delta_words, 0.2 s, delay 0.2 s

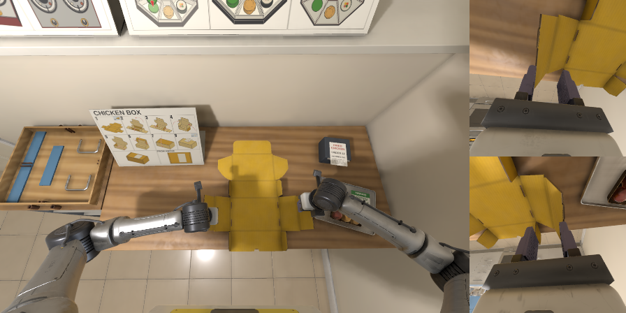R 271 726 79, -5 99 -9, 100 5 0, 40. L -100 725 49, 5 99 10, 100 -5 0, 40. Base. Head 0 69. Camera 886, 0 93 36, 100 0 0

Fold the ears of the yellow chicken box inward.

R left 36 down 14 away 43 tipnear 16 tipright 3 L right 35 down 15 near 43 tipaway 16 ccw 1 tipleft 3 B500500500
